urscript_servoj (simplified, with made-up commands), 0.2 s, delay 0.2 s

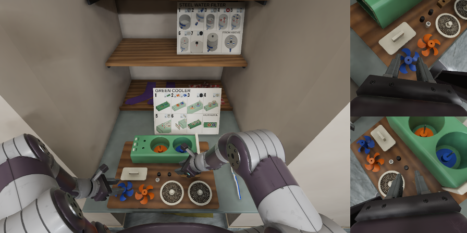R joints -11 -4 76 87 98 27 38, 402 -24 112, 29 51 -81, 87 -49 0, 34. L joints 44 10 64 99 76 39 10, 329 260 80, 37 -48 -79, -79 -61 0, 42. Torso joints 756. Base. Camera 24 1 816, 72 0 -69, 0 -100 0
right: servoj([-0.1837, -0.0675, 1.3184, 1.5213, 1.7018, 0.4663, 0.6585])
right: rq_move(164)
left: servoj([0.7658, 0.1821, 1.1229, 1.7229, 1.3224, 0.6749, 0.1761])
left: rq_move(140)
set_torso([0.756])
set_base([0.000, 0.000, 0.0000])

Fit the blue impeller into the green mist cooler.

right: servoj([-0.1759, -0.0743, 1.3328, 1.5238, 1.7068, 0.4672, 0.6432])
left: servoj([0.7670, 0.1939, 1.1434, 1.7036, 1.3424, 0.6656, 0.1529])
set_base([0.000, 0.000, 0.0001])
